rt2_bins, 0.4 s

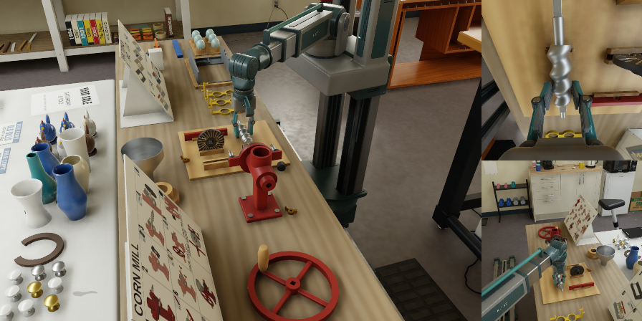R 537 321 38, 1 -1 -100, 99 -14 1, 35. Base. Camera 999 1444 771, -30 -76 -58, -93 38 -1

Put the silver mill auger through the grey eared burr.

0 141 151 171 128 128 128 254 128 128 128
